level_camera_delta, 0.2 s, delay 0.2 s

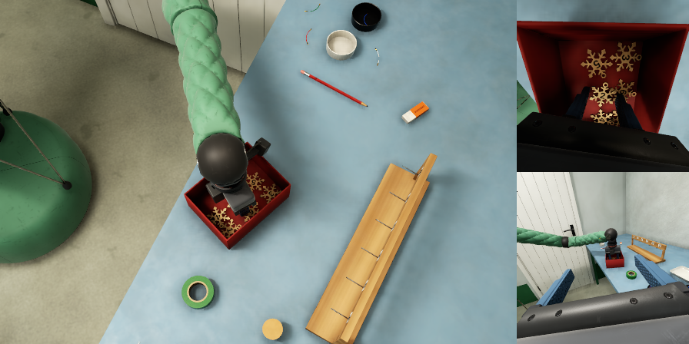R -438 763 51, 70 7 71, 71 -11 -69, 110. L -48 1024 354, 8 100 -1, 49 -4 -87, 47. Camera 1042, 0 93 38, 100 0 0

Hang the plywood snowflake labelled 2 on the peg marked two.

R500500500500500500500 L499501500500500500498
